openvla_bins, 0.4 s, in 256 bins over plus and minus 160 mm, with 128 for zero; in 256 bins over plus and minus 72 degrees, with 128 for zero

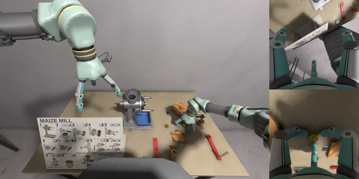R 362 269 740, 0 76 65, -51 55 -66, 40, tips 0 -28 132, 24 14 133, -24 14 133. L -143 18 394, 0 76 65, 100 1 -1, 142, tips 0 82 147, 71 -41 147, -71 -41 147. Base. Camera 1468, 0 -76 -65

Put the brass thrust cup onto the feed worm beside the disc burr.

128 128 129 128 128 128 62 128 132 128 125 127 128 131 126 128 128 128 128 128 128 128 255 128 128 128 128 128 128 128 128 128 128 128 128
